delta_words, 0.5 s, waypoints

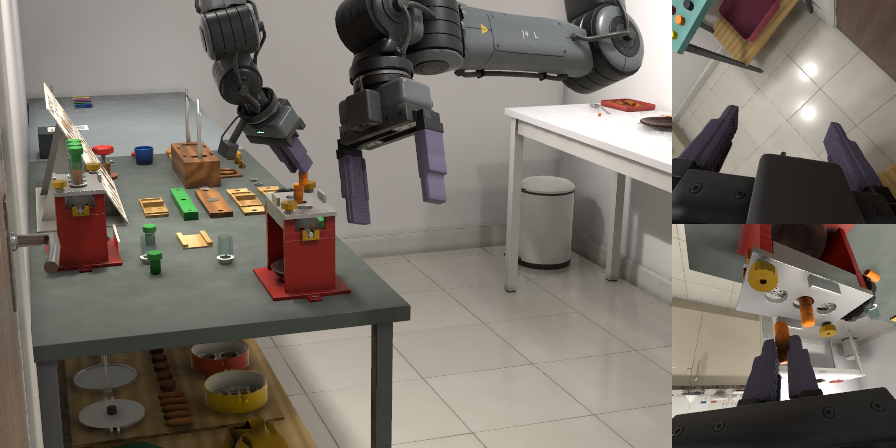R -65 363 1687, 44 77 46, -76 5 64, 14. L 61 264 1030, 9 88 -46, -72 38 58, 94. Base. Camera 593, 0 27 96, 100 0 0

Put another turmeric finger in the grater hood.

R right 1 down 31 near 6 tipaway 6 cw 4 tipright 2 close 3 L away 1 tipaway 0 B500500500
